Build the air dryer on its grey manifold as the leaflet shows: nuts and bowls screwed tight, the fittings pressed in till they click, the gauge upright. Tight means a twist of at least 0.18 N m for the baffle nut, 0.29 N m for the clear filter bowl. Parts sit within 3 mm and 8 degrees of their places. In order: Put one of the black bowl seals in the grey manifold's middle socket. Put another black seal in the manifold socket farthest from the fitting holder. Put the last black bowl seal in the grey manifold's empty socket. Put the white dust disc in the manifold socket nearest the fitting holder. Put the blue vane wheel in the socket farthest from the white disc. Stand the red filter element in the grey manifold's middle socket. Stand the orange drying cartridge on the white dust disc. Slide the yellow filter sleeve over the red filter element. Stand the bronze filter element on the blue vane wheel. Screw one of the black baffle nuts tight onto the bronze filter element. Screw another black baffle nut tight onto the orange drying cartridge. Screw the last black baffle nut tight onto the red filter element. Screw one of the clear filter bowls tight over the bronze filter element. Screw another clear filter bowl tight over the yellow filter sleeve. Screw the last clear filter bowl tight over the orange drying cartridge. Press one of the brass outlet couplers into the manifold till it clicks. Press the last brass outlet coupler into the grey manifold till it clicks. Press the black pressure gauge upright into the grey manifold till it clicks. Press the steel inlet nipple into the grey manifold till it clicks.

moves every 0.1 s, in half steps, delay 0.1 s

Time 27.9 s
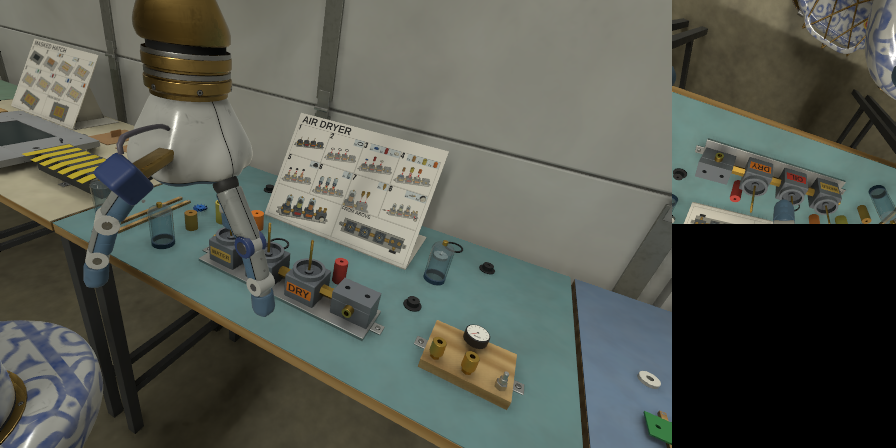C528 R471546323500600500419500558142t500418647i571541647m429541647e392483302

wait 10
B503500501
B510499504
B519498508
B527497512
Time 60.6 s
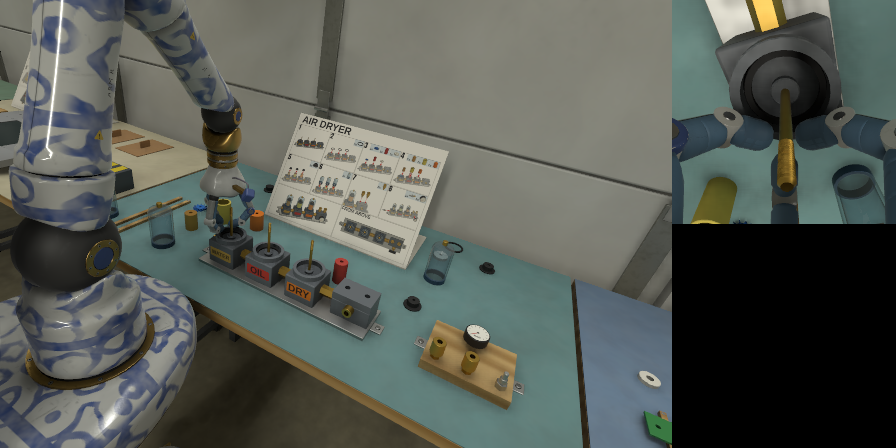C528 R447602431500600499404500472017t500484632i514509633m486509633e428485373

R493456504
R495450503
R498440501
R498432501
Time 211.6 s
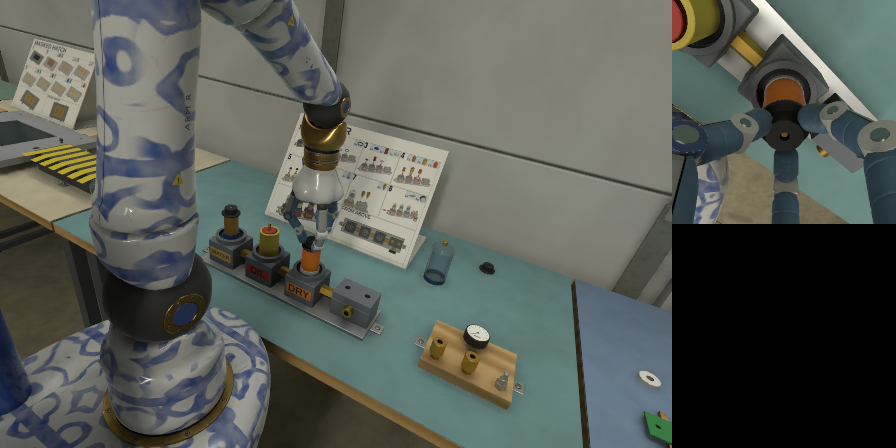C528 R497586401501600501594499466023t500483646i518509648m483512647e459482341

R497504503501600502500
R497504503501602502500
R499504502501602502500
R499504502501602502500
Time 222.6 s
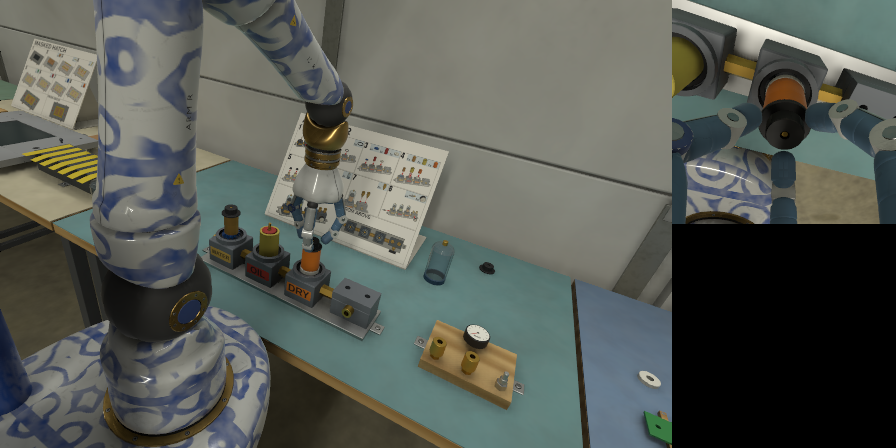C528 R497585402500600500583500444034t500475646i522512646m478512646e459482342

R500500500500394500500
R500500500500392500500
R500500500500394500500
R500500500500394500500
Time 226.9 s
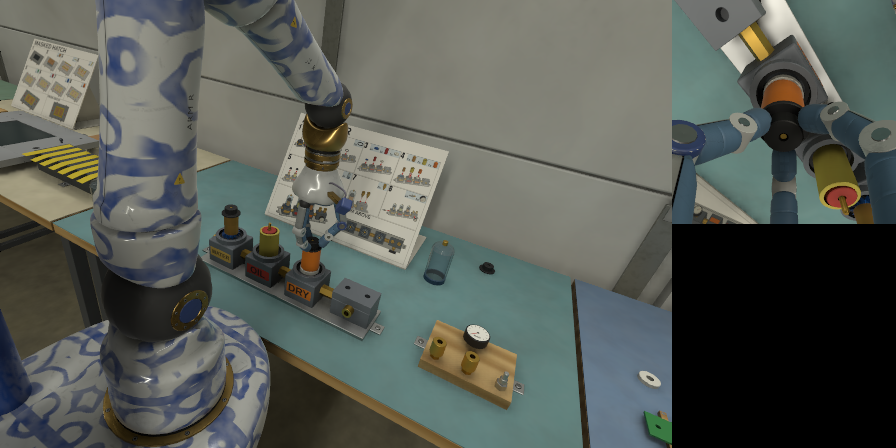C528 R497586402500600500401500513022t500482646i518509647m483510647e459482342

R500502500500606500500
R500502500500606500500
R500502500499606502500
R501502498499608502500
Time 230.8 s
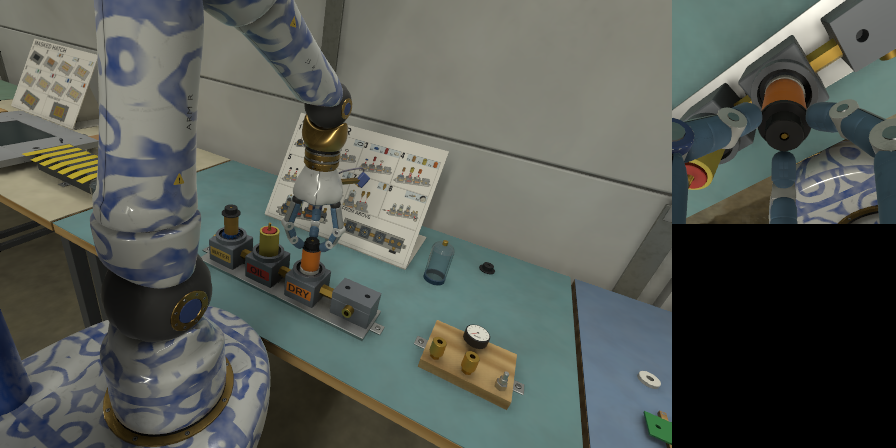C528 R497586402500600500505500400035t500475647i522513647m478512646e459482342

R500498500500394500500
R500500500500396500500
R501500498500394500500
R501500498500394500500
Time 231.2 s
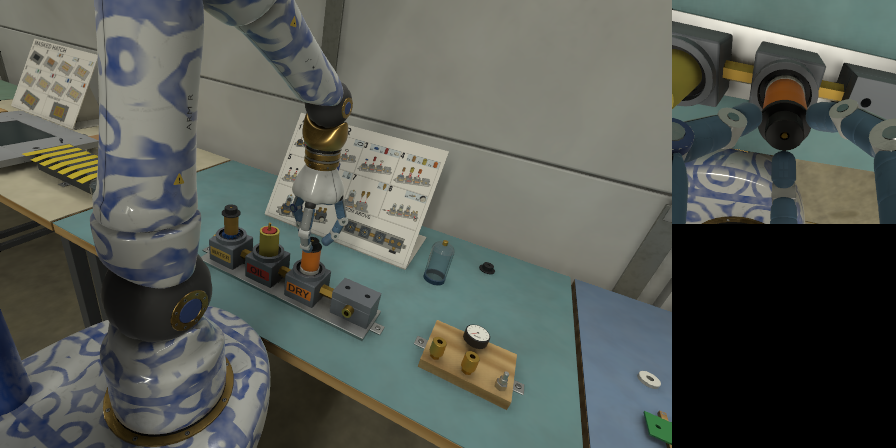C528 R497586402500600500576500435035t500475647i522513647m478512646e459482342

R500500500500394500500
R500500500500392500500
R500500500500394500500
R500500500500396500500
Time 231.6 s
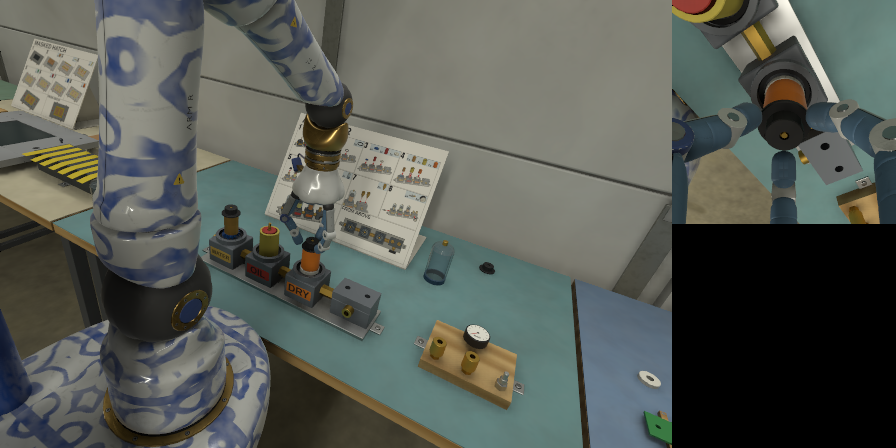C528 R497586401500600500599500512035t500475647i522513647m478512646e459482342

R500500500500394500500
R500500500500392500500
R500500500500394500500
R500500500500394500500
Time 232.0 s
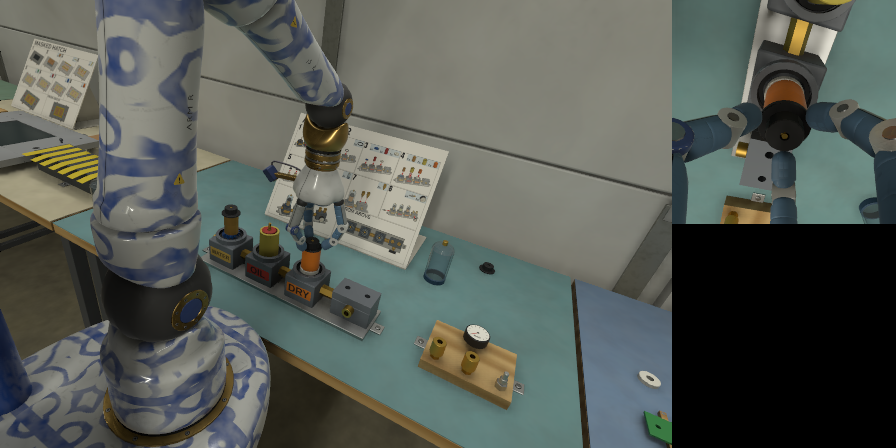C528 R497586401500600500560500580035t500475647i522513647m478512646e459482342

R500498500500394500500
R500498500500396500500
R500500500500394500500
R500500500500394500500
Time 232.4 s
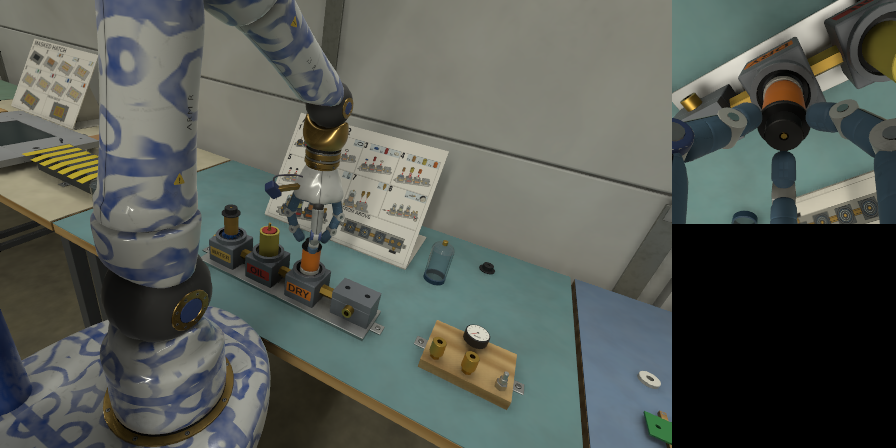C528 R497586401500600500483500598035t500475647i522513647m478512646e459482342

R500500500500394500500
R500500500501394498500
R500500500501394498500
R500500500500394500500
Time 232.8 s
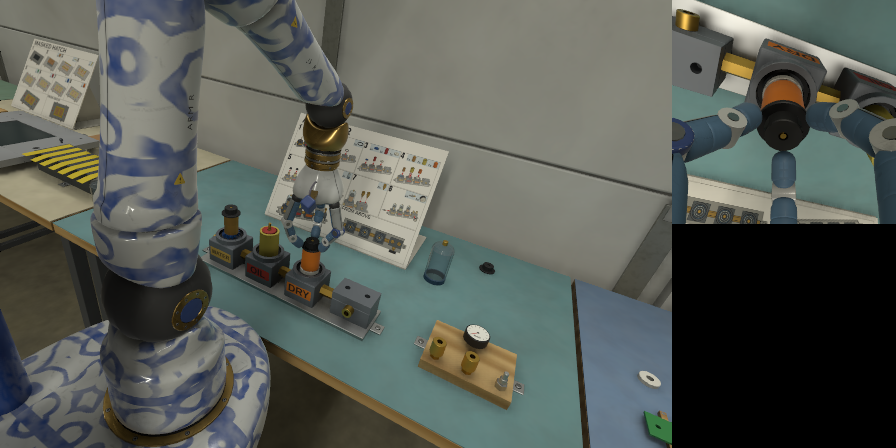C528 R497586402500600500416500554035t500475647i522513647m478512646e459482342

R500500500500396500500
R500502500500396500500
R500502500500396500500
R500502500502400501500
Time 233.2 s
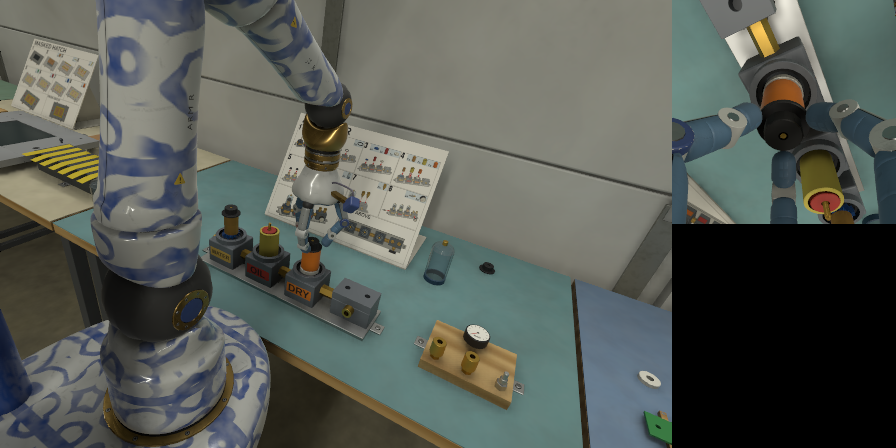C528 R497586402500600500403500476035t500475647i522513647m478512646e459482342

R500502500502440501500
R501500498501480498500
hold
R500500500
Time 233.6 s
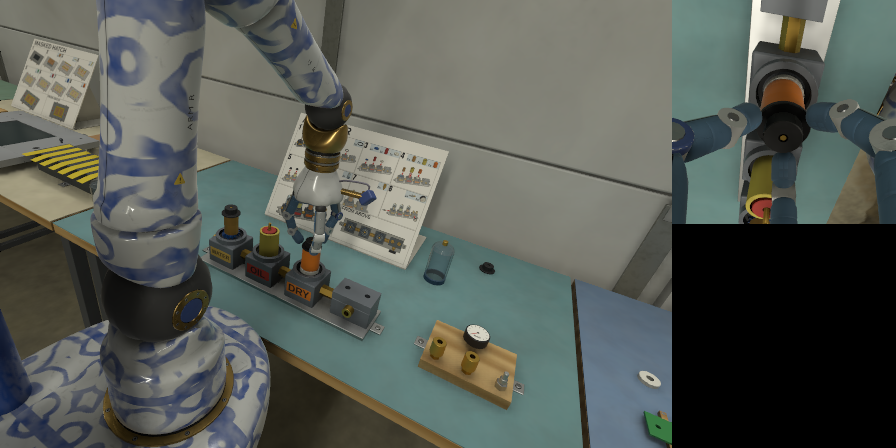C528 R497587401500600500425500434035t500475647i522513647m478512646e459482342

Rt500503500i497498500m502499500
Rt500505500i495497500m504498500
Rt500505500m504498500
Rt500501500i495497500m504498500
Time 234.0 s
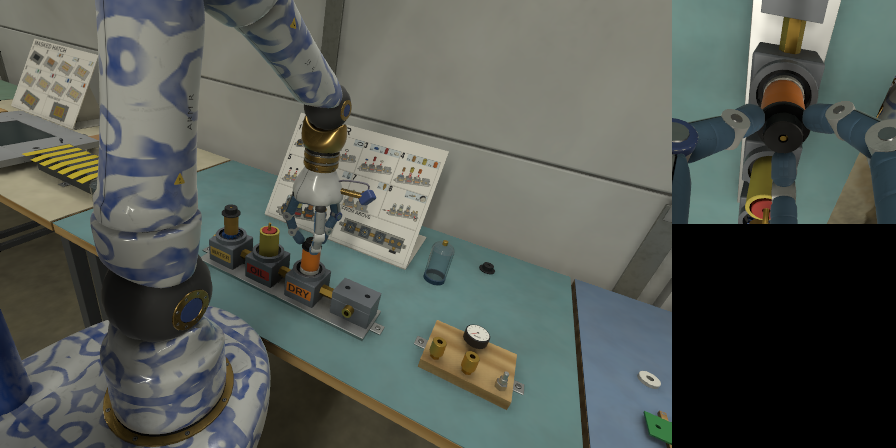C528 R497587401501600500425501434029t500477647i519511647m480511647e459482342

Rt500501499i498499499m501500499
Rt500506497i492495496m507496497
R500500500500508500500t500508497i491495495m508495496
R500500500499544502500t500508498i491495496m509495497
R499502502499582502500t500508498i490495496m509494496
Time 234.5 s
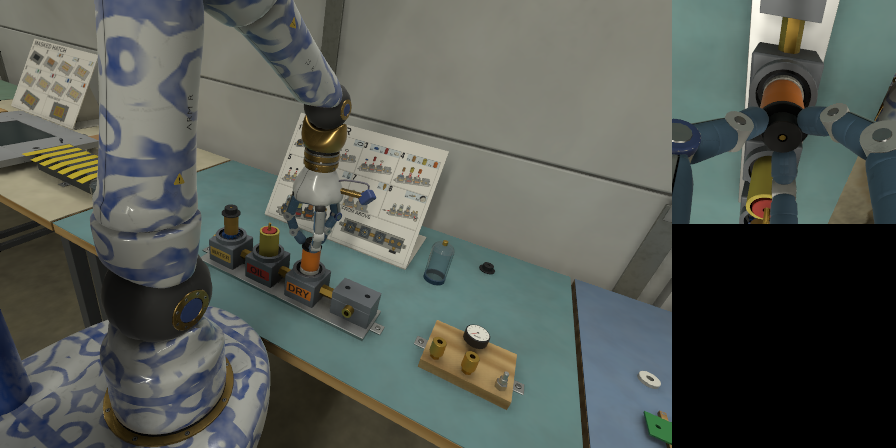C528 R497587401501600500423501436024t500480646i517509646m482510646e459482342

R500502500500600500500t500508497i489494495m510494495
R500502500500604500500t500509496i487493494m511493494
R500502500500604500500t500510496i487493493m513492494
R500502500498604499500i486492493m514492493
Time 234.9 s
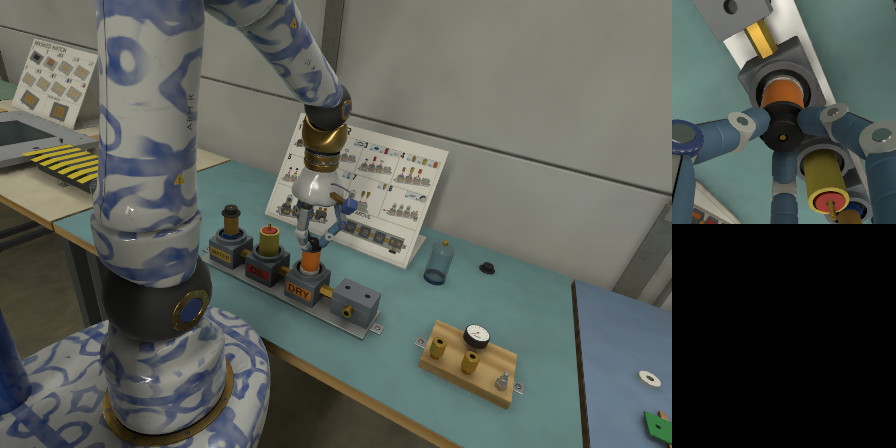C528 R497587402500600500400500501023t500481646i517509646m483510646e459482342

R500502500498602501500t500511495i485491492m515491492
R500504500499602502500t500512494i484491491m516490491
R500506500500604500500t500513494i482490490m517490491
R500506500498602499500t500514494i481490489m518489490
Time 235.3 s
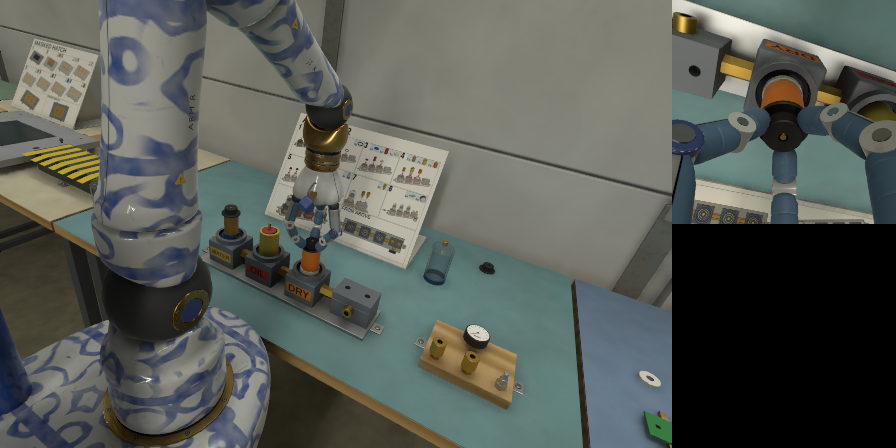C528 R497587402500600500431500572023t500481646i517509646m483511646e460482343

R500508500498604499500
R500508500499604502500t500515493i479488488m520488489
R500508500499604502500t500516492i478488487m521488488
R498508499498604501500t500517492i477487486m522487487
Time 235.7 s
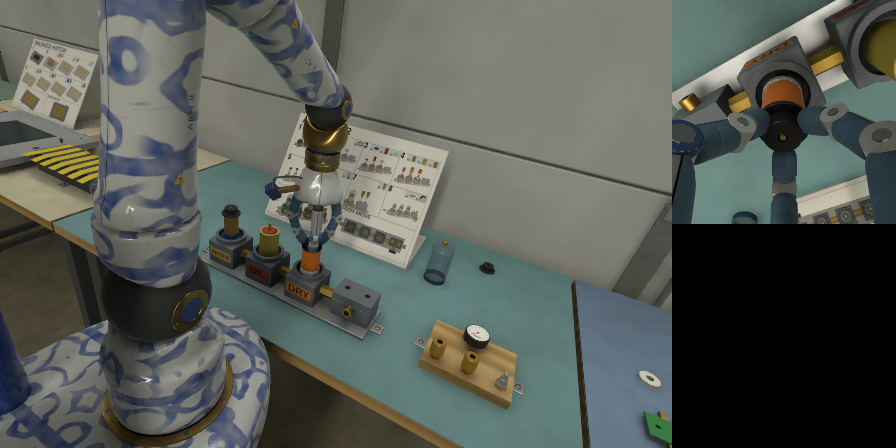C528 R497587402500600500503500600023t500481646i517509646m483510646e460482343

R498510499498604501500t500518491i476487485m522486486
R498510499498602501500i475486484m524486485
R498510499498604501500t500519490i474486483m524485484
R498510499499604502500t500520489m525485483
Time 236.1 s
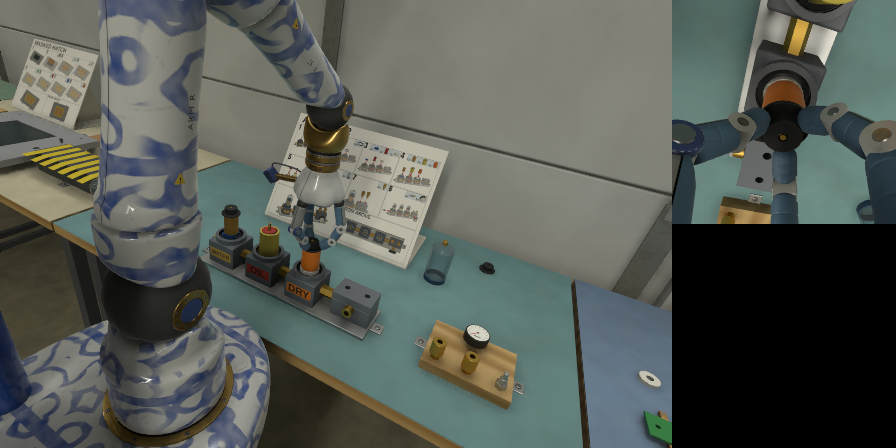C528 R497587402500600500573500568023t500481646i517509646m483511646e460482343

R498510499499604502500t500521489i472486482m525483483
R500508500498596501500t500521489i470487481m525481482
R498508499498560501500t500521488i468488480m525479481
R498508499499522502500
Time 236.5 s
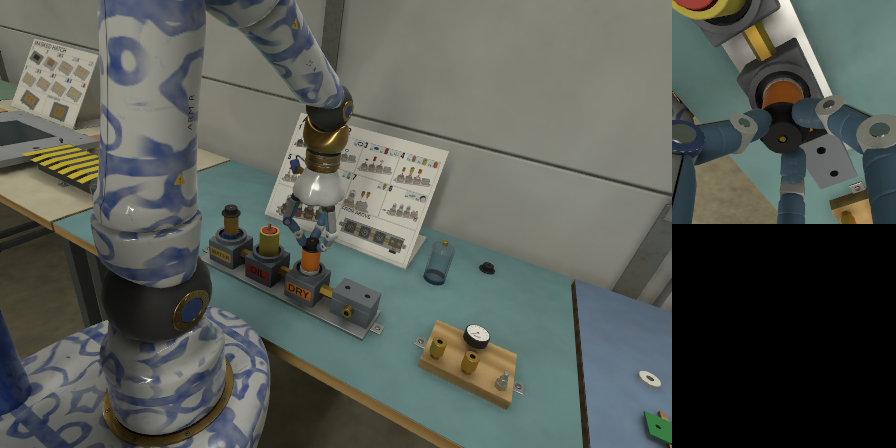C528 R497587402500600501600500498023t500482645i520502646m487517645e460482342

Rt500522487i465491478m524476480
Rt500523487i464490477m525475479
Ri465489477m526476479
Rt500516491i472492484m519480485
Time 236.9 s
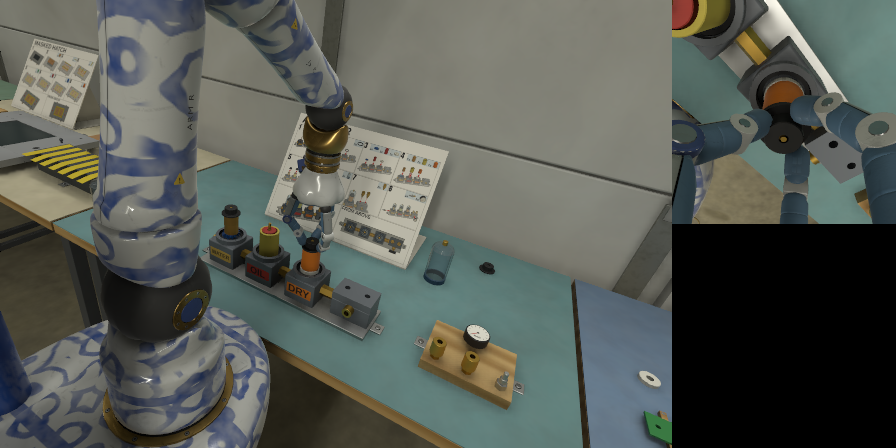C528 R497587402500600501599500489024t500483645i521501646m489518645e460482342

Rt500503498i487501495m505489496
Rt500493501i500508500m493496501
Rt500492502i502510501m490497502
Rt500491502i502512501m489496502
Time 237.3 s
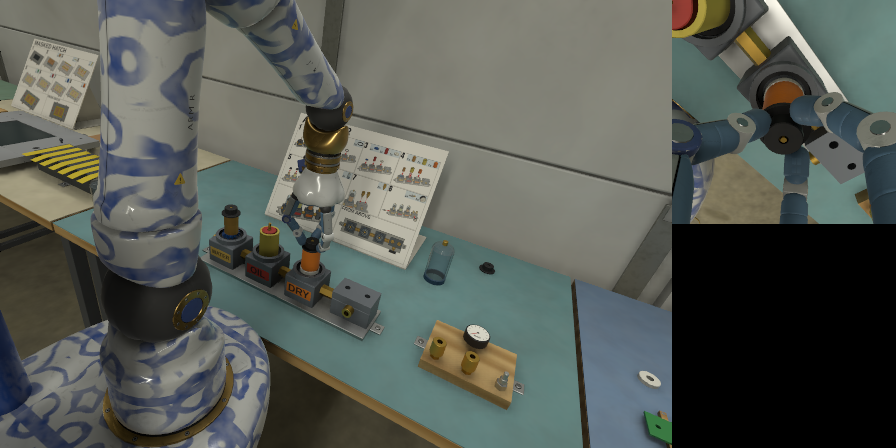C528 R497587402500600501599500489026t500481645i521503645m487517645e460482342

Rt500493502i502511501m490496502
Rt500497501i501508501m492496501
R500500500500500500500t500501500i499503500m495496500
R500500500i499499500m498497499
